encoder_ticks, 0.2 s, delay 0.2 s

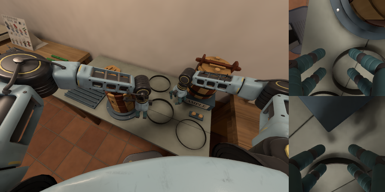R joints 73 60 -95 101 78 -72 -157, 455 -285 63, 0 0 -100, -94 -34 0, 35, tips 19 -26 131, 19 26 131, -19 26 131, -19 -26 131. L joints 98 8 -112 102 -86 68 76, 366 -37 127, -1 0 -100, 96 -27 -1, 36, tips 19 26 131, 19 -26 131, -19 -26 131, -19 26 131. Torso joints 703. Base. Head -9 55. Camera 125 -12 632, 56 -8 -82, -15 -99 0
2883,2734,963,3197,2930,1226,261,35,19,-26,131,19,26,131,-19,26,131,-19,-26,131,3165,2135,774,3204,1075,2824,2911,36,19,26,131,19,-26,131,-19,-26,131,-19,26,131,703,0,0,2048,1951,2674

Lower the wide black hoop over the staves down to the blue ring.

2883,2734,963,3197,2930,1226,261,36,19,-26,131,19,26,131,-19,26,131,-19,-26,131,3095,2084,721,3129,1022,2770,3269,35,19,26,131,19,-26,131,-19,-26,131,-19,26,131,703,0,0,2048,1951,2674
